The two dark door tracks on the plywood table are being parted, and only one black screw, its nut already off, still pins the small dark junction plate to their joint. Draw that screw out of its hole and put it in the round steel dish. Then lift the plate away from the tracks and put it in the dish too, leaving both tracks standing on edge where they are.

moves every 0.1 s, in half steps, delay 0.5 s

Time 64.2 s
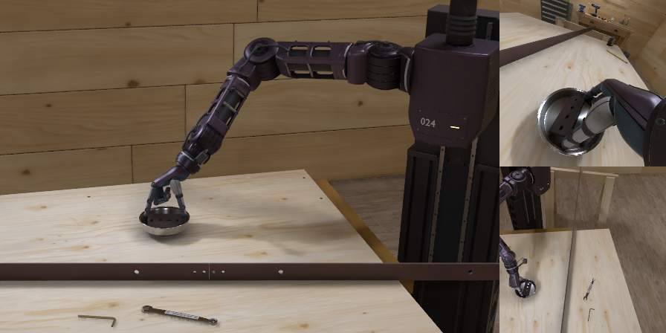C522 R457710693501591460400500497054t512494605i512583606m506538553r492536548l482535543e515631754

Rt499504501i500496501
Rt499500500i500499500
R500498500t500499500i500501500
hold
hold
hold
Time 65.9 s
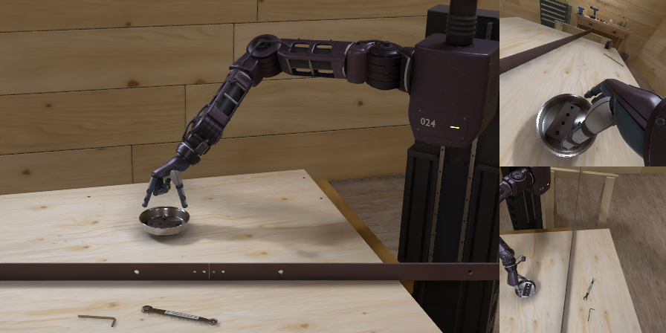C522 R457701694498591458400498501058t513491604i512587604m506537557r492535550l481534546e518629760

R519456510485530508500r500500501e516510520
R517462508487526506500r500500501
R513470506491520505500
R510480503494514503500
R506488501496510503500
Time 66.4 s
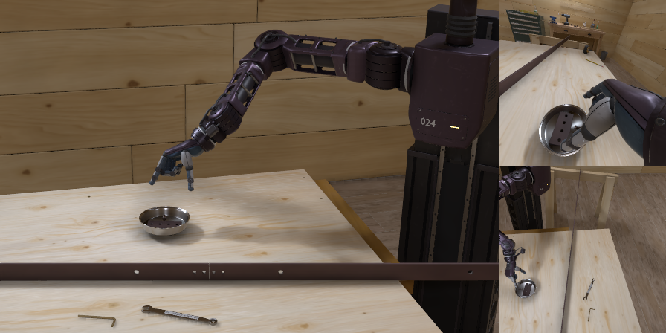C522 R461691697482584449403494525058t513490603i513586605m506536562r492533554l482533549e522628767

R504494501
hold
R502498498
hold
hold
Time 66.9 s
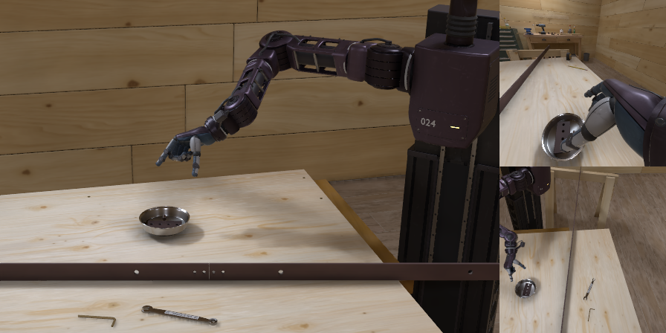C522 R464682699467578447411493545060t513490603i513588604m506537562r492533555l482533550e525630771

hold
hold
hold
hold
hold
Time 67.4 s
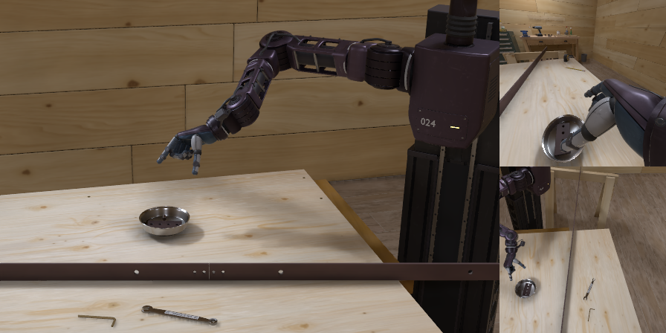C522 R464681699465577447412492547060t513490603i513588604m506537562r492533555l482533550e525630771

hold
hold
hold
hold
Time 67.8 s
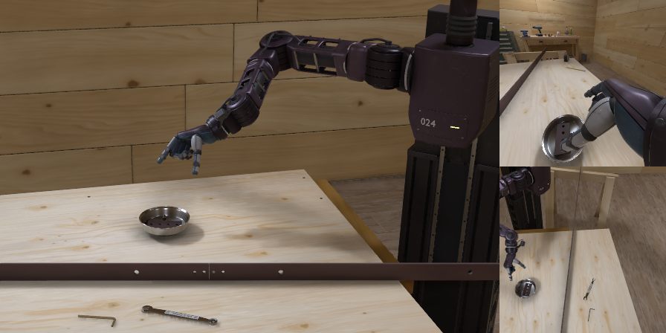C522 R464681699465577447412492547060t513490603i513588604m506537562r492533555l482533550e525630771

hold
hold
hold
hold
hold
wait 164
done
